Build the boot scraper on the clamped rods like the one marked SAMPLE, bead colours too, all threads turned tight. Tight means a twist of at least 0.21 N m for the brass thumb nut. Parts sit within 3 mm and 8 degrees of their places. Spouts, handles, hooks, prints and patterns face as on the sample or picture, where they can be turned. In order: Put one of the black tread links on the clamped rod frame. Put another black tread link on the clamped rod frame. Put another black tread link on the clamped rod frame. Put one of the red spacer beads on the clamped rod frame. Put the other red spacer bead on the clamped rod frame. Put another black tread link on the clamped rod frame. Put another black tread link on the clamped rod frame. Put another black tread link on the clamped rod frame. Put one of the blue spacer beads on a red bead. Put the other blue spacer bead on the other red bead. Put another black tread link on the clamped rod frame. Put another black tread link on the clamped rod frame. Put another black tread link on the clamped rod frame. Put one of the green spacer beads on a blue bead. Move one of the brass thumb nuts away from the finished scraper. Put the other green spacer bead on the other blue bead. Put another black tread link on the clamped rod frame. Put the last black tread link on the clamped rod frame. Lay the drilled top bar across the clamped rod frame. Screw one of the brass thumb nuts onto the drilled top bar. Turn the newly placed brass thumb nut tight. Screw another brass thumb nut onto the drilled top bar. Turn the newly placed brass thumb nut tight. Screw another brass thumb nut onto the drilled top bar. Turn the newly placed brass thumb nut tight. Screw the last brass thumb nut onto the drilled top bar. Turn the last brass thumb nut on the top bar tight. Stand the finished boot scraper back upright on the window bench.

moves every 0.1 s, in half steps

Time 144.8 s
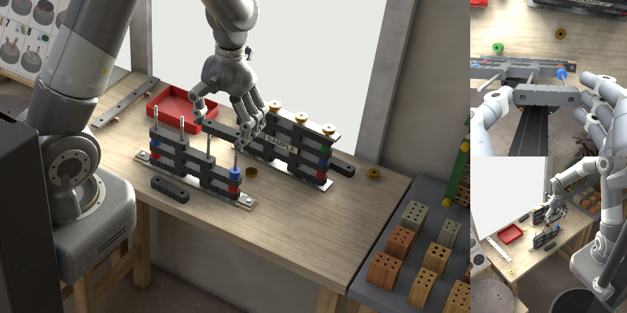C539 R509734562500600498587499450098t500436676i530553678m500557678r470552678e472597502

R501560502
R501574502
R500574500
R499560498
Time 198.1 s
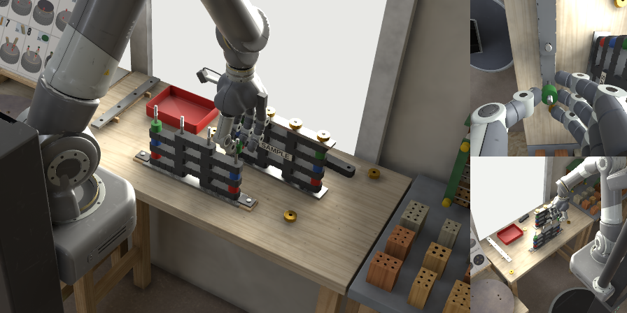C539 R516742557501600502558498582019t500479675i530517677m500521679r470515677e477599503

R500546500
R500532500t500503499m500493497
R499516498i500501500r500501500
R499504498
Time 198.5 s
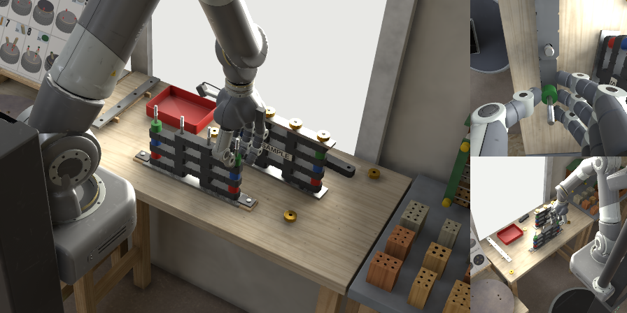C539 R516750557501600502558498582019t500479676i530517677m500521679r470515677e481602507

Rm500493498
Rt500504499m500492498
Rt500503499m500494498r500499500
Rt500501500m500498499r500499500
Rt500499500m500501500r500501500
Rt500498500i500502500m500502500r500503500
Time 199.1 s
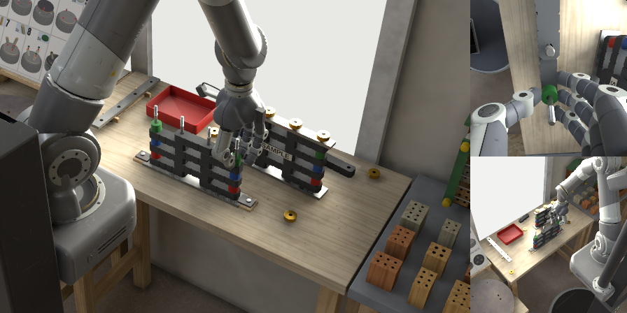C539 R516750557502600502558497582021t500478676i530518677m500522679r470516677e481602507

Rt500496500i500504500m500503500r500504500
Rt500495500i500505500m500504500r500505500
Rt500493500i500508501m500506500r500509501
Rr500509501
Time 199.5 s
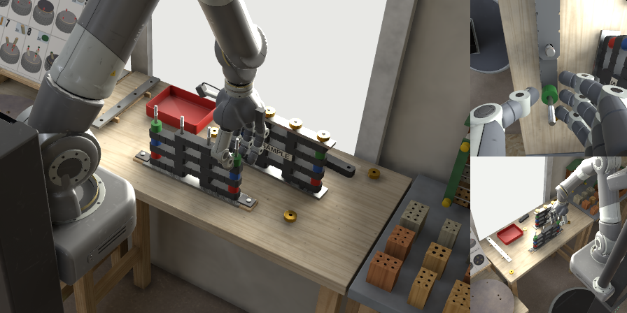C539 R516750557502600502558497582032t500472676i530525677m500527679r470523677e481602507

Rt500496500i500505501
Rm500500499
R500496500
R500476500i500501500r500501500
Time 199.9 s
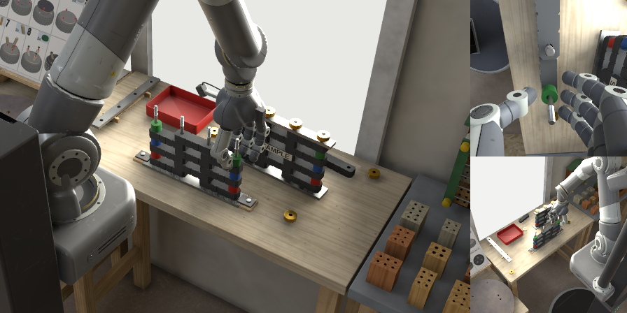C539 R516749557502600502558497582035t500470676i530528678m500528678r470528678e480602507

R500450500
R500426500
R500418500
R500446500500500500500
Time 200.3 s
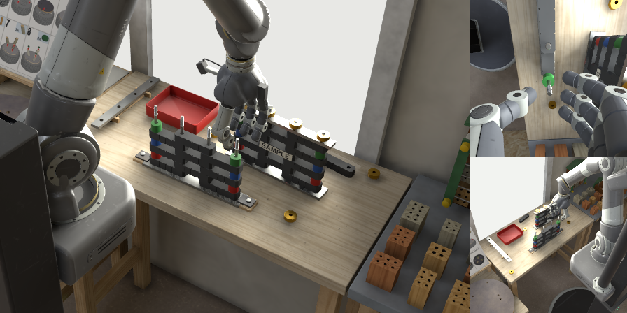C539 R516734557502600503558497581035t500469676i530528678m500528678r470528678e472596500

R500482500
R501500502
hold
R500498503500498500500t500497500i500503500m500504500r500503500
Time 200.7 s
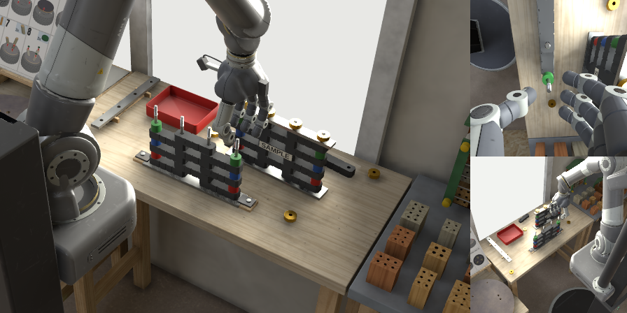C539 R516733557502600502558497582035t500469676i530528678m500528678r470528678e471596499

R503480515500488500500t500488500i500512500m500512500r500512500
R506462532500476500500t500480500i500520500m500520500r500520500
R510466555498464501500t500475500i500525500m500525500r500525500
R514484574498450501500t500472500i500527500m500527500r500527500
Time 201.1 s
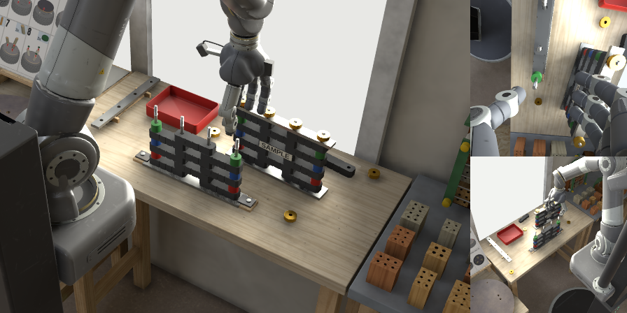C539 R517726567501600502538497593078t500449676i530551679m500551678r470551678e471596500

R519498587498440501500t500477500i500522500m500522500r500522500e553532535
R520504592500436500500e560538541
R521506589500434500500e555542544
R518508589500432500500e551548547
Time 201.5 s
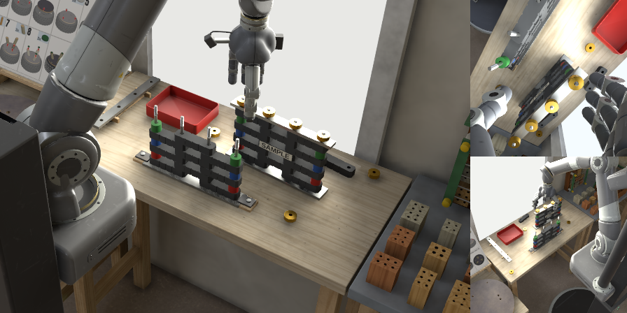C539 R522727587499600501488499599113t500431676i530568679m500568678r470568678e484604509

R517510587499430498500
R518510586500430497500
R517510587502430499500
R518512589500430500500
